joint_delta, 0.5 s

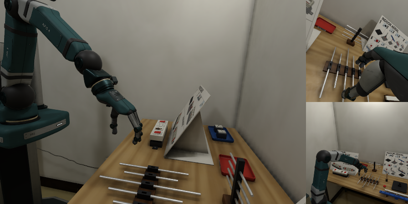R joints 9 11 115 16 10, 589 -65 913, 4 10 -99, 96 -29 1, 77, tips 15 1 124, 21 93 125, 4 93 125. Torso joints 487. Base. Camera 801 -493 1115, -29 94 -21, 95 30 5

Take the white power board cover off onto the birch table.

R366523508468554501t500500500i500500500
